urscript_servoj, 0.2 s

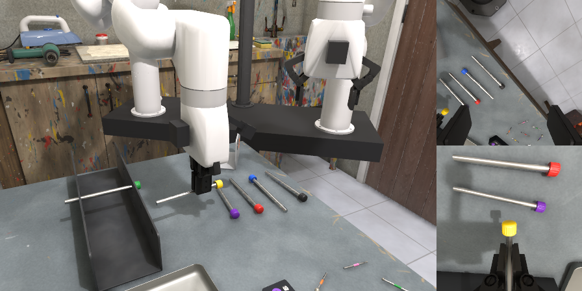R joints 7 56 44 67 -40 71 -82, 627 22 75, 1 -3 -100, 74 67 -1, 7. L joints 89 -23 -70 125 -24 65 -148, 479 236 197, 0 0 -100, 0 100 0, 89. Camera 1121 154 389, -88 -18 -43, -21 98 1
servoj([0.1212, 0.9776, 0.7702, 1.1762, -0.6914, 1.2434, -1.4274]) # right
rq_move(236) # right
servoj([1.5621, -0.4014, -1.2208, 2.1862, -0.4169, 1.1355, -2.5877]) # left
rq_move(0) # left

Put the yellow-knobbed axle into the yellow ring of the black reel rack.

servoj([0.1201, 0.9807, 0.7519, 1.1609, -0.6868, 1.2346, -1.3755]) # right
rq_move(255) # right
